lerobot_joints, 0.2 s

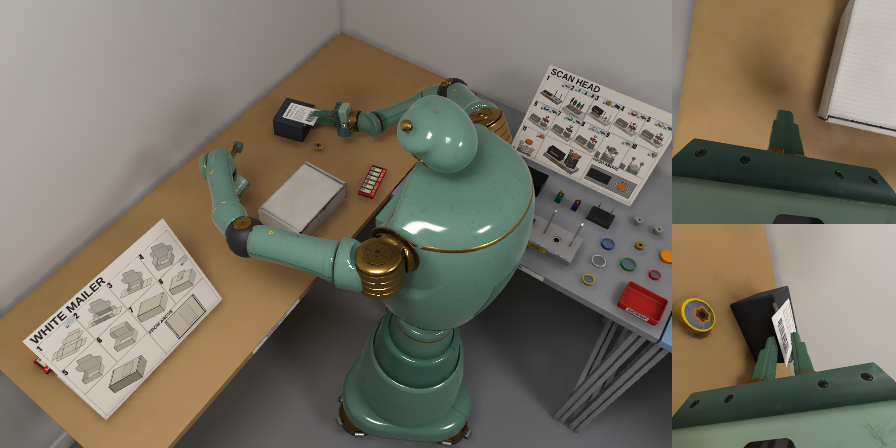R joints 61 49 -98 69 -70 -32 80, 644 -338 941, 95 25 -21, 20 4 98, 20. L joints 85 19 -94 57 118 -69 -40, 622 88 1000, 17 -37 -91, -98 0 -19, 0. Torso joints 411. Base. Camera -246 805 2301, 34 -48 -81, -81 -58 0
{"right_j1.pos": 60.9, "right_j2.pos": 49.2, "right_j3.pos": -97.5, "right_j4.pos": 69.4, "right_j5.pos": -69.5, "right_j6.pos": -31.7, "right_j7.pos": 79.9, "right_grip.pos": 18, "left_j1.pos": 85.1, "left_j2.pos": 19.4, "left_j3.pos": -93.8, "left_j4.pos": 56.8, "left_j5.pos": 118.2, "left_j6.pos": -68.6, "left_j7.pos": -39.9, "left_grip.pos": 0, "t1.pos": 411.1, "forward.pos": 0.0, "left.pos": 0.0, "turn_left.pos": 0.0}

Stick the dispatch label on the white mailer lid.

{"right_j1.pos": 61.0, "right_j2.pos": 49.3, "right_j3.pos": -97.6, "right_j4.pos": 69.3, "right_j5.pos": -69.7, "right_j6.pos": -31.6, "right_j7.pos": 80.1, "right_grip.pos": 5, "left_j1.pos": 85.0, "left_j2.pos": 19.3, "left_j3.pos": -93.8, "left_j4.pos": 56.6, "left_j5.pos": 118.3, "left_j6.pos": -68.7, "left_j7.pos": -40.0, "left_grip.pos": 0, "t1.pos": 411.1, "forward.pos": 0.0, "left.pos": 0.1, "turn_left.pos": 0.0}
